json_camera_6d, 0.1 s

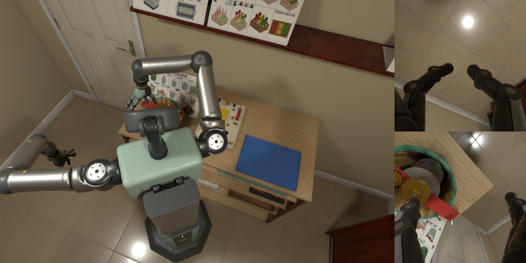R -305 -151 1261, -11 58 81, -86 34 -37, 125, tips 0 -70 147, 23 95 135, 0 72 147, -23 97 134. L -794 211 1344, -4 53 85, 19 84 -51, 19, tips 0 19 145, 23 -102 129, 0 -17 147, -23 -103 129. Base. Camera 1327, 3 -53 -85
{"right": {"position": [-0.305, -0.151, 1.261], "rotation": [0.491, 0.737, -0.466, -0.864, 0.344, -0.367], "gripper": 0.125, "thumb": [0.000, -0.070, 0.147], "index": [0.023, 0.095, 0.135], "middle": [0.000, 0.072, 0.147], "ring": [-0.023, 0.097, 0.134]}, "left": {"position": [-0.794, 0.211, 1.344], "rotation": [0.981, -0.141, 0.132, 0.189, 0.839, -0.510], "gripper": 0.019, "thumb": [0.000, 0.019, 0.145], "index": [0.023, -0.102, 0.129], "middle": [0.000, -0.017, 0.147], "ring": [-0.023, -0.103, 0.129]}, "base": [0.000, 0.000, 0.000]}

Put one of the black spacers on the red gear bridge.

{"right": {"position": [-0.305, -0.151, 1.261], "rotation": [0.491, 0.736, -0.465, -0.864, 0.344, -0.368], "gripper": 0.126, "thumb": [0.000, -0.076, 0.145], "index": [0.023, 0.102, 0.130], "middle": [0.000, 0.074, 0.146], "ring": [-0.023, 0.102, 0.130]}, "left": {"position": [-0.794, 0.211, 1.344], "rotation": [0.981, -0.140, 0.133, 0.189, 0.839, -0.510], "gripper": 0.019, "thumb": [0.000, 0.019, 0.145], "index": [0.023, -0.102, 0.130], "middle": [0.000, -0.018, 0.147], "ring": [-0.023, -0.103, 0.128]}, "base": [0.000, 0.000, 0.001]}
